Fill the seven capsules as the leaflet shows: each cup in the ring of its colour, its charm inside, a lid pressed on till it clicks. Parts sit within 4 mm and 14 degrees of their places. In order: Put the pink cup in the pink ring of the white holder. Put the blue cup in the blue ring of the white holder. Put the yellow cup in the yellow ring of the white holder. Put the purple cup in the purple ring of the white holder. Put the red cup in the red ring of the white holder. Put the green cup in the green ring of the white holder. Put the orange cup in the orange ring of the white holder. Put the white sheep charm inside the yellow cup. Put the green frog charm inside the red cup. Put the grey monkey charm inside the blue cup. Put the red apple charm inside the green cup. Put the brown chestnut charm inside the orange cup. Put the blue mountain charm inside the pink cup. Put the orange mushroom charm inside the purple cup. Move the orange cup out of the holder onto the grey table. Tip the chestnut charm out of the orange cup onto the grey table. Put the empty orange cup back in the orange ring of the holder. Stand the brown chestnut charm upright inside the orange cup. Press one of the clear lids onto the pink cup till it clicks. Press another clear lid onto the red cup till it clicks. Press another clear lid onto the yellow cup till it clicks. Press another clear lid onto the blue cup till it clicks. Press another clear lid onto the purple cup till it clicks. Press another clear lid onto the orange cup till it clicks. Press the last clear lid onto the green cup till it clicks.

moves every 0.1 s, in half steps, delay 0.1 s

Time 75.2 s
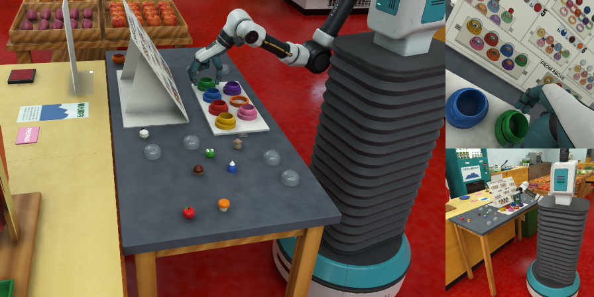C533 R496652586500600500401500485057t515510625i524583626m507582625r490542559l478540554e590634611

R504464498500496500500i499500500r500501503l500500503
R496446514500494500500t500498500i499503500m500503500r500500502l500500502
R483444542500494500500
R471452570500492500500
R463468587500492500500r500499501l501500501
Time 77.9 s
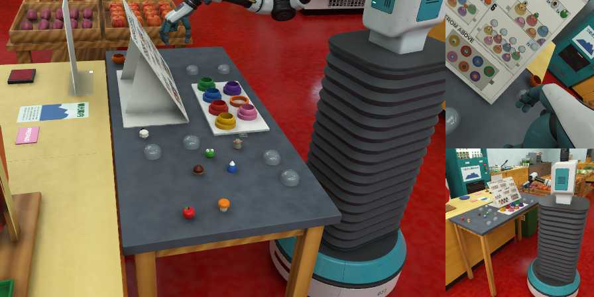C533 R462639646500600500408500462062t515509625i523585626m507585625r490540566l479539560e560606671

R502496496 B503455529
B504451532
B504449533
B504448534
B505449533
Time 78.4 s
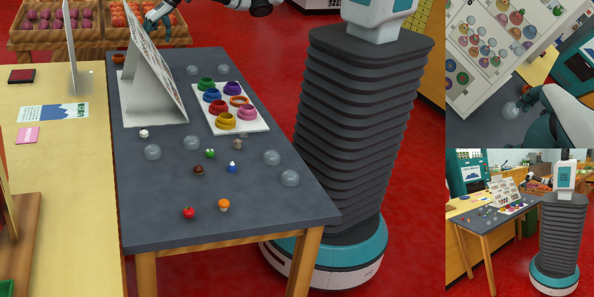C533 R443639646500600500413500452062t515509625i523585626m507585625r490540566l479539560e536606682

B505452531
B504455529
B503460527
B502466523
B502472518
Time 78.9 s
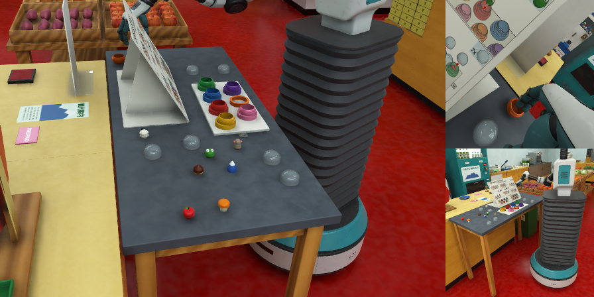C533 R424639644500600500418500442062t515509625i523585626m507585625r490540566l479539560e514606689

B501480513
B501489507
hold
hold
hold
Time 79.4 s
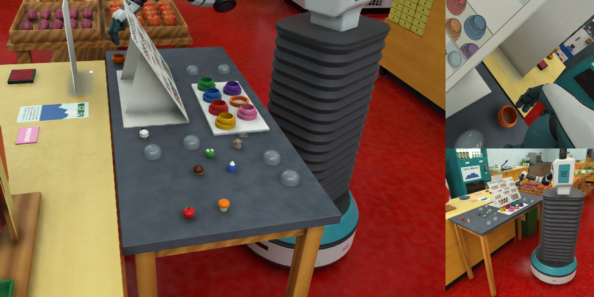C533 R418639642500600500420500440062t515509625i523585626m507585625r490540566l479539560e509606691

hold
hold
hold
hold
hold
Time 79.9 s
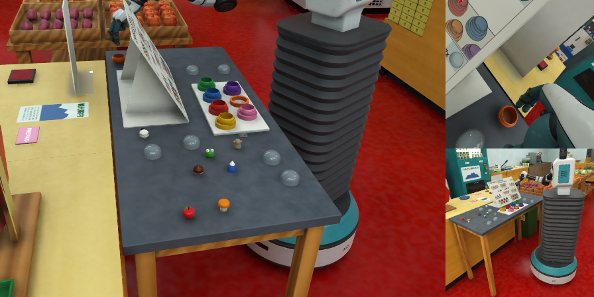C533 R418639643500600500420500440062t515509625i523585626m507585625r490540566l479539560e509606691

R494500494500494500500
R484504488500486500500
R476510478500480500500
R472512476502476500500
R476510478502478500500
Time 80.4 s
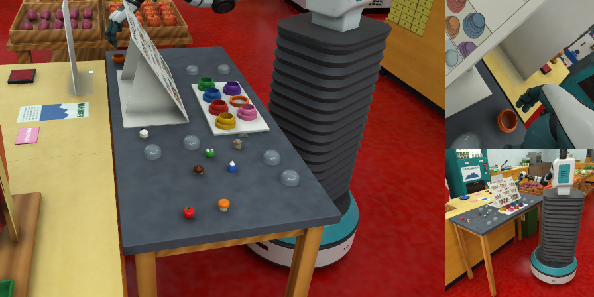C533 R414641640500600500427500432062t515509625i523585626m507585625r490540566l479539560e505606681

R484502484500484502500
R496498492
R502496498
hold
hold
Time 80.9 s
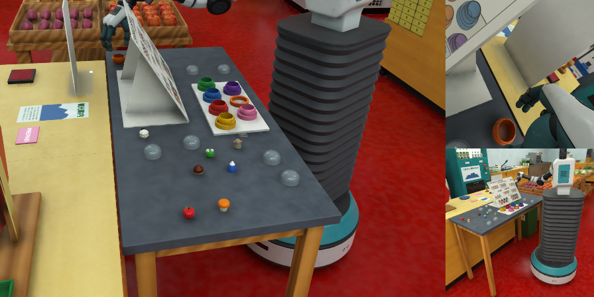C533 R411643637500600500434500425062t515509625i523585626m507585625r490540566l479539560e503604676

R502514500
R502530500
R502540500
R502536500
R504530500
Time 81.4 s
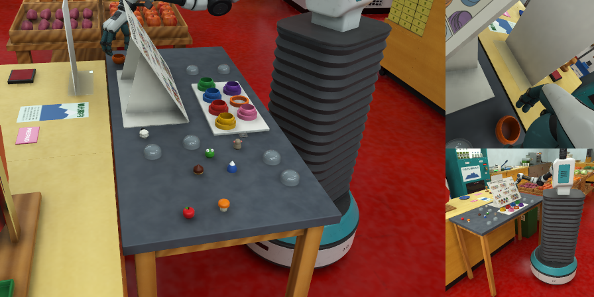C533 R411649637500600500434500425062t515509625i523585626m507585625r490540566l479539560e503606674

R504522502t500504500i500496500m500495500
R504512502
Rt500504500i500496500m500495500
Rt500504500i500496500m500495500
Ri500495500m500495500
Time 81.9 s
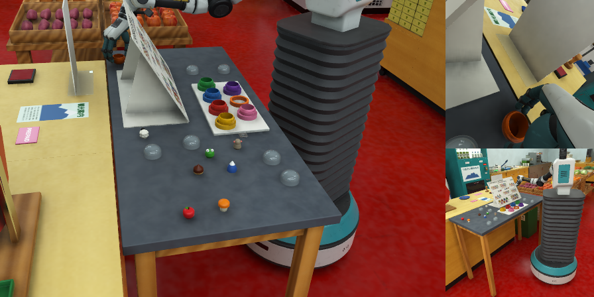C533 R411654637500600500434500425053t515513625i523581626m507580626r490540566l479539560e504606673

Rt500504500i500495500m500495500
Rt500504500i500495500m500495500
Rt500499500i500494500m500499500
R504484500i500494500
R504460500t500504499i500499499m500497499
